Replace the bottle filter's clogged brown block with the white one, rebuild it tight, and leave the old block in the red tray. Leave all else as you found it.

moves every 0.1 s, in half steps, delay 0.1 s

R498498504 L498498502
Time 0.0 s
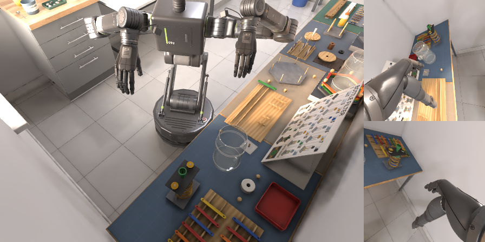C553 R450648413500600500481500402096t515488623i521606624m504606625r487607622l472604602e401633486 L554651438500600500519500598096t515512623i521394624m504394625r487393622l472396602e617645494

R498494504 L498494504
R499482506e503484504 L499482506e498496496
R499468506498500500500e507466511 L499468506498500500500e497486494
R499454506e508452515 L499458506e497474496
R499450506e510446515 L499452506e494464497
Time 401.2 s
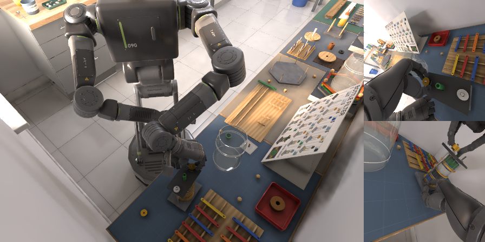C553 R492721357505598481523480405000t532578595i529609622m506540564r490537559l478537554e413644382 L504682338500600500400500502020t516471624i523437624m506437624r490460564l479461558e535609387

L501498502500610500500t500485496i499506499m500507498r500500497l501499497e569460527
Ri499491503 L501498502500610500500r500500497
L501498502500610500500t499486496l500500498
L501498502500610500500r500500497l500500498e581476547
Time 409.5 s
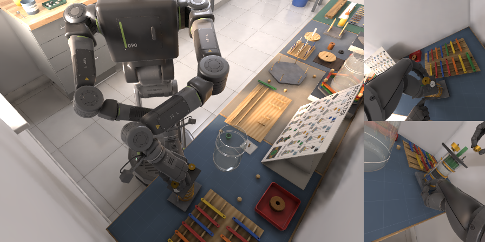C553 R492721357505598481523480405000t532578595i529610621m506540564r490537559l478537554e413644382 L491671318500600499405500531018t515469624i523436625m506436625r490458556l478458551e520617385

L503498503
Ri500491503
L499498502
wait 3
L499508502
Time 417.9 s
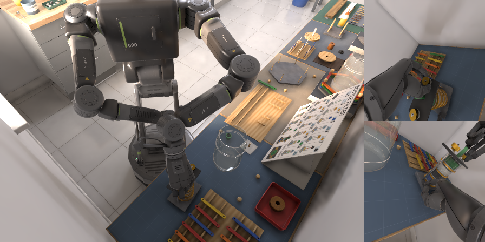C553 R492721357505598481523480405000t532578595i529610621m506540564r490537559l478537554e413644382 L491681319501600500504500600019t516470623i524435625m506436625r490460561l479460555e551622395

L499498502499590502500r500499497l500500498
L498498499499580502500t500488497l500500498
L498498499499576502500r500499497l500499498
L498498499500574500500
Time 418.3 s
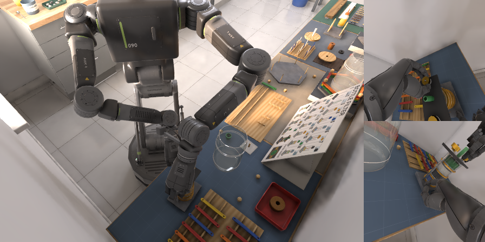C553 R492721357505598481523480405000t532578595i529610621m506540564r490537559l478537554e413644382 L491681319500600500552500585018t516469624i523436625m507436625r490459559l479460553e555621397

L498498501500576500500
L498498501500578500500t499493498i500504499m499505499r500499499l500499499
L498498501500580500500
L500496500500584500500e424526469
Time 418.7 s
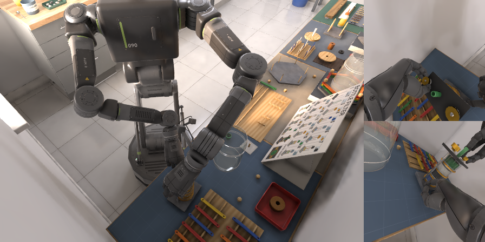C553 R492721357505598481523480405000t532578595i529610621m506540564r490537559l478537554e413644382 L491681319500600500588500548019t516470624i524436625m506436625r490459557l478459551e548626395

L500498500500584500500r499499499
L497498503500562500500t499490497i499506498m500507497
Lr500499499
Li499505499m500506498
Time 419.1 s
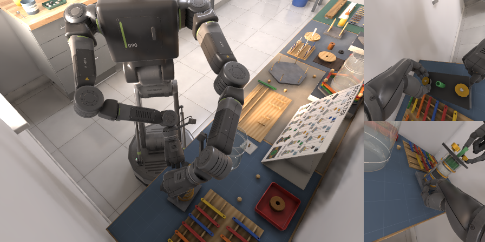C553 R492721357505598481523480405000t532578595i529610621m506540564r490537559l478537554e413644382 L491681319500600500600500502019t515470624i524437624m506437625r490458556l478458551e535627389

Lr500499500
hold
hold
Ri500491503
